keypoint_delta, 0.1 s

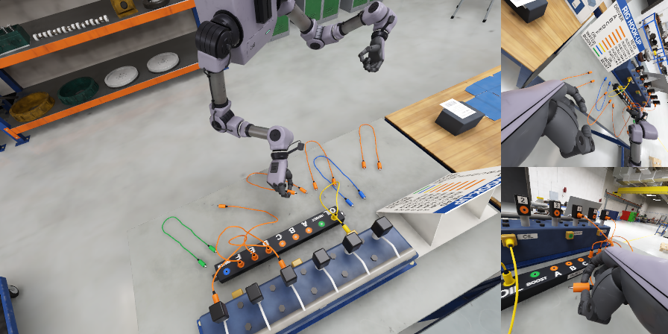R 41 801 470, 32 88 -36, -50 -16 -85, 2, tips 13 33 108, 22 55 110, 5 45 62, -12 42 55, -28 40 51. L 402 619 972, -86 18 -48, -46 -70 55, 12, tips 15 -27 108, 23 -66 109, 5 -43 74, -11 -40 66, -27 -37 59. Base. Camera 893, -11 79 60, 99 13 0

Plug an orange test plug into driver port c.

R504483478469503481483497487t504513494i499488492m500501500r500501500l500500500 L500500500502503497497497502t500500500i500500500m500500499r500500500l500500500 B500500500
